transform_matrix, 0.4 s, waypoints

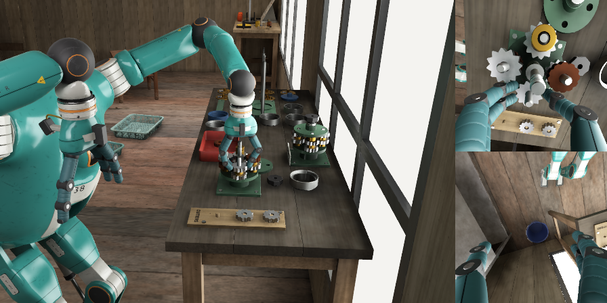R 387 -299 247, 1 1 -100, 0 100 1, 126, tips 0 -75 146, 12 74 147, -12 74 147. L 503 218 94, 0 1 -100, 91 42 0, 39, tips 0 27 146, 12 -28 147, -12 -29 147. Base. Camera 841 -865 633, -30 86 -41, 94 33 1
right matrix: -1.000 0.000 0.007 0.387 0.000 1.000 0.005 -0.299 -0.007 0.005 -1.000 0.247; gripper: 0.126; thumb: 0.000 -0.075 0.146; index: 0.012 0.074 0.147; middle: -0.012 0.074 0.147
left matrix: -0.416 0.909 0.001 0.503 0.909 0.416 0.006 0.218 0.005 0.003 -1.000 0.094; gripper: 0.039; thumb: 0.000 0.027 0.146; index: 0.012 -0.028 0.147; middle: -0.012 -0.029 0.147
base: 0.000 0.000 0.000

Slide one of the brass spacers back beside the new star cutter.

left matrix: -0.417 0.909 0.001 0.503 0.909 0.417 0.006 0.217 0.005 0.003 -1.000 0.113; gripper: 0.051; thumb: 0.000 0.035 0.146; index: 0.012 -0.034 0.147; middle: -0.012 -0.033 0.147
